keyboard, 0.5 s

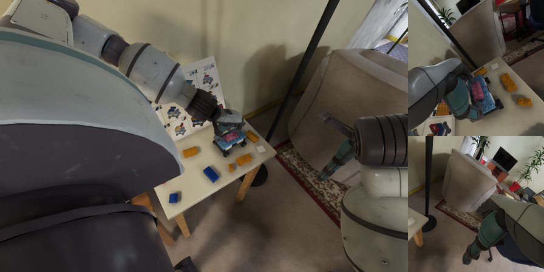R 381 457 246, 0 100 0, 85 0 52, 119, tips 21 -14 152, 30 130 154, 6 130 155. L 106 626 470, 3 100 1, -84 3 -54, 40, tips 22 -19 142, 21 -103 149, 9 -54 92. Base. Head 58 53. Camera 1456, 0 80 60, 100 0 0

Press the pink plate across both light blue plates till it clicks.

L> r5 x2 index 1 4 -4
